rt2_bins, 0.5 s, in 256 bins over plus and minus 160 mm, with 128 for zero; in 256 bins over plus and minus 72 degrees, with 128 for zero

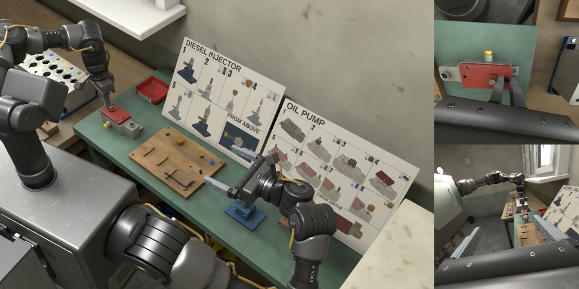R 381 -235 295, 11 99 -7, 99 -11 3, 110. L 595 352 81, 0 0 -100, 38 92 0, 14. Camera -276 -589 1191, 59 33 -74, 48 -88 -1

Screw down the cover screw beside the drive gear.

0 128 128 128 128 128 128 0 128 128 124 128 128 138 223
